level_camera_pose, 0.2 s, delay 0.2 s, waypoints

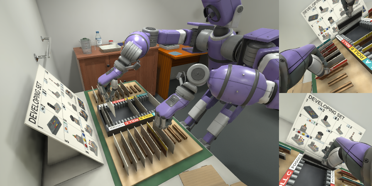R -135 360 534, -4 99 -11, -94 -8 -33, 0, tips 15 40 124, 17 52 126, 7 44 63, -10 43 56. L 92 400 411, -1 100 0, 90 1 45, 2, tips 15 -34 125, 16 -59 125, 6 -43 74, -10 -40 66. Base. Camera 1348, 0 52 85, 100 0 0
R466590384496599489406492467000t500500500i500500500m500500500r500500500 L523600353499600500590501545002t500500500i500500500m500500500r500500500 B500500500

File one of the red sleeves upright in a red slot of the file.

R466597384496599489406492467000t501510497i502489496 L523602353499600500590500545002i500500499 B501499500
